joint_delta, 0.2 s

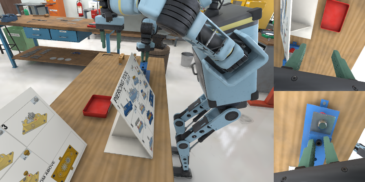R joints 114 33 -88 115 -89 92 -33, 422 -106 972, 0 0 -100, -90 -44 0, 20. L joints 147 31 -110 75 -62 96 -49, 560 220 1161, -1 0 -100, 100 1 -1, 57. Torso joints 432. Base. Camera 372 885 1380, 7 -83 -56, -99 -12 5

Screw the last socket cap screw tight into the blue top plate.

R499500502498499501448500 B500500500
